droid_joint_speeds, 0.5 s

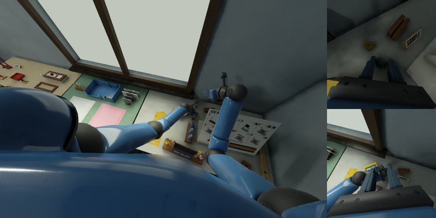R joints -3 18 121 16 -103 162, 582 -125 328, 54 31 -79, 50 -87 0, 33. L joints -27 28 45 21 -38 147, 617 -115 20, 43 -46 -78, -74 -68 0, 37. Torso joints 739. Base. Camera 94 19 868, 48 14 -87, 29 -96 0

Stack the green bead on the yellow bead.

[0.00, 0.00, 0.00, 0.00, 0.00, 0.00, 0.65, 0.00, 0.00, 0.01, 0.00, -0.01, 0.00, 0.77, 0.000, 0.000, 0.000, 0.000]
